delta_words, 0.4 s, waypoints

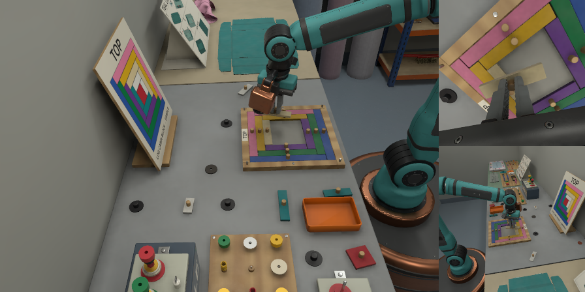R 136 685 925, 0 100 0, 90 0 -43, 10. Camera 767, -4 67 74, 100 6 0

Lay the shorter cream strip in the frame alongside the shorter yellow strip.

R right 36 down 23 away 13 ccw 15 close 10
